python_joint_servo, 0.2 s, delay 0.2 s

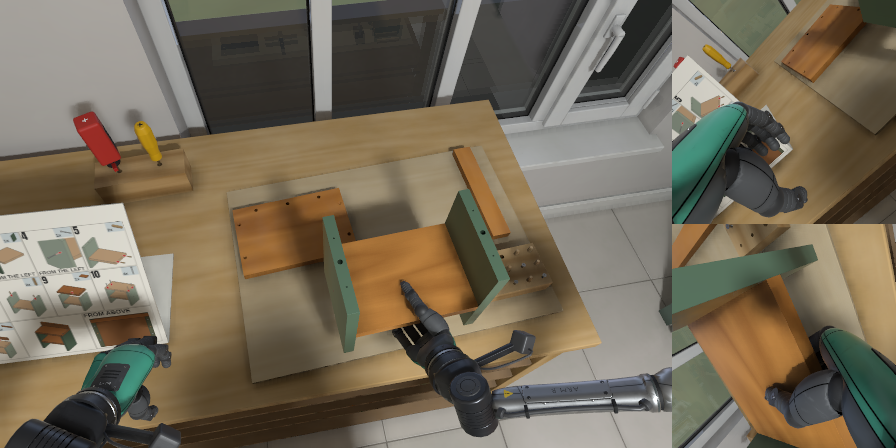R joints 113 42 -122 123 30 -63 -103, 555 -92 166, 94 33 -2, 9 -31 -95, 10, tips 21 37 123, 20 64 126, 4 59 125, -12 54 120, -27 55 109. L joints 58 79 -43 117 76 -68 22, 487 306 185, 0 0 -100, -97 24 0, 52, tips 15 -13 125, 20 -80 126, 4 -80 125, -13 -80 121, -27 -83 110. Torso joints 279. Base. Camera 304 85 880, 49 -11 -87, -21 -98 1
right.servo_j([1.969, 0.730, -2.128, 2.153, 0.518, -1.096, -1.796])
right.gripper.move(0.010)
right.move_thumb(0.021, 0.037, 0.123)
right.move_index(0.020, 0.064, 0.126)
right.move_middle(0.004, 0.059, 0.125)
right.move_ring(-0.012, 0.054, 0.120)
right.move_little(-0.027, 0.055, 0.109)
left.servo_j([1.017, 1.381, -0.752, 2.036, 1.325, -1.183, 0.380])
left.gripper.move(0.052)
left.move_thumb(0.015, -0.013, 0.125)
left.move_index(0.020, -0.080, 0.126)
left.move_middle(0.004, -0.080, 0.125)
left.move_ring(-0.013, -0.080, 0.121)
left.move_little(-0.027, -0.083, 0.110)
torso.move(0.279)
base.move(0.000, 0.000, 0.000)

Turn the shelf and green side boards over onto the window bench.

right.servo_j([1.874, 0.715, -2.171, 2.120, 0.370, -1.076, -1.752])
right.gripper.move(0.000)
right.move_thumb(0.013, 0.072, 0.102)
right.move_index(0.019, 0.033, 0.112)
right.move_middle(0.005, 0.048, 0.119)
right.move_ring(-0.011, 0.048, 0.118)
left.servo_j([1.015, 1.388, -0.751, 2.041, 1.327, -1.179, 0.381])
left.move_ring(-0.013, -0.081, 0.121)
